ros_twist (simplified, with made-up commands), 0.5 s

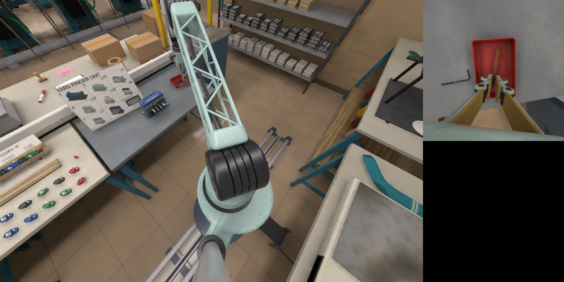R 796 -693 849, 0 0 -100, 86 -51 0, 9. Base. Camera 14 152 1653, 26 -44 -86, -86 -51 0

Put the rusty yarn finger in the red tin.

twist: {linear: {x: 0.000, y: 0.000, z: -0.001}, angular: {x: 0.00, y: 0.00, z: 0.00}}
gripper: {position: 0.026}
cmd_vel: {linear: {x: 0.000, y: 0.000}, angular: {z: 0.000}}
